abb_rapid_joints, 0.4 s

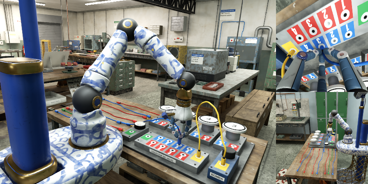R joints -6 35 -59 120 45 50 -117, 362 -249 949, 5 4 -100, 81 58 7, 6, tips 0 -9 146, 10 6 146, -10 6 146. Torso joints 569. Base. Camera -373 -610 1363, 74 62 -26, 64 -76 3
MoveAbsJ [-5.7,35.0,-58.9,119.7,45.5,50.4,-116.5], vmax, fine, tool0;
g_MoveTo 5.9;
Set_thumb [0.0,-9.1,146.3];
Set_index [10.5,6.3,146.4];
Set_middle [-10.1,5.6,146.3];
Set_torso [569.0];
Set_base [0.0,0.0,0.0];

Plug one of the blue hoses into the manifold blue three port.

MoveAbsJ [-4.7,35.8,-57.6,119.9,46.6,49.5,-117.3], vmax, fine, tool0;
g_MoveTo 0.0;
Set_thumb [0.0,3.1,140.0];
Set_index [-5.5,-2.9,137.4];
Set_middle [5.5,-3.4,137.3];
